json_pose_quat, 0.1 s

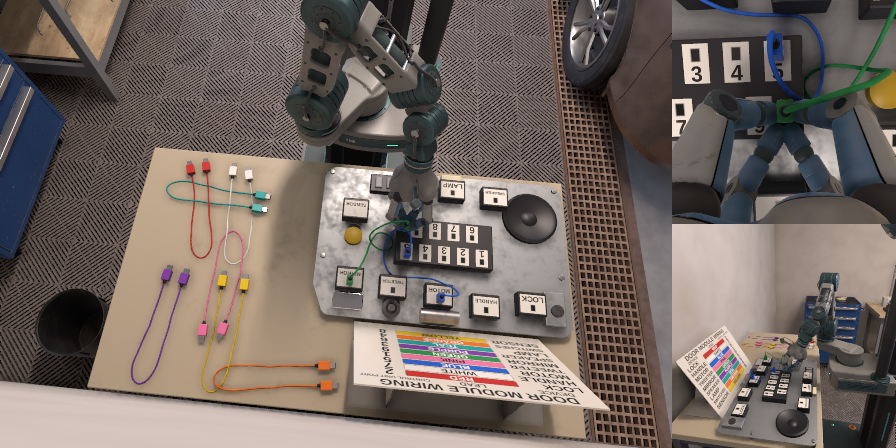R 396 137 72, 40 2 -91, -66 -69 -30, 8, tips 0 -18 156, 20 0 157, 0 10 153, -10 0 153. Base. Camera 830 6 1074, -38 -3 -93, -11 99 1
{"arm": {"position": [0.396, 0.137, 0.072], "rotation": [0.090, -0.899, 0.386, -0.186], "gripper": 0.008, "thumb": [0.000, -0.018, 0.156], "index": [0.020, 0.000, 0.157], "middle": [0.000, 0.010, 0.153], "ring": [-0.010, 0.000, 0.153]}, "base": [0.000, 0.000, 0.000]}

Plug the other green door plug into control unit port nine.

{"arm": {"position": [0.392, 0.144, 0.074], "rotation": [0.088, -0.899, 0.386, -0.186], "gripper": 0.000, "thumb": [0.000, -0.007, 0.150], "index": [0.001, 0.000, 0.147], "middle": [0.000, 0.000, 0.147], "ring": [-0.001, 0.000, 0.148]}}
